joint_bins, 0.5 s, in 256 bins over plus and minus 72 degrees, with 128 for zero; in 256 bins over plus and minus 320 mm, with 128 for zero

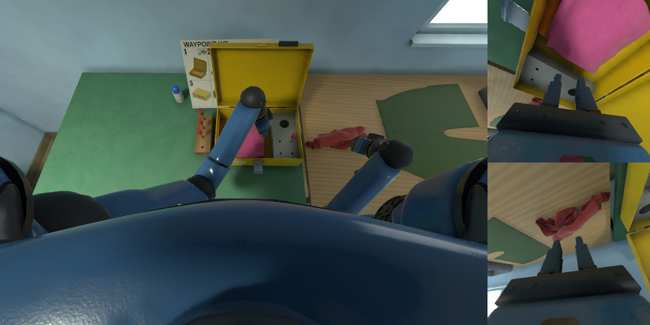R joints 40 -9 133 12 -93 -19, 401 -422 199, 53 -16 -83, 30 96 0, 28. L joints -32 19 95 8 -102 -33, 495 -78 149, 11 -23 -97, 92 39 1, 30. Torso joints 714. Base. Head 0 69. Camera 86 0 834, 36 0 -93, 0 -100 0

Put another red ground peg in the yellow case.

128 128 128 128 128 128 77 154 108 155 123 126 148 80 128 128 128 128 128 128
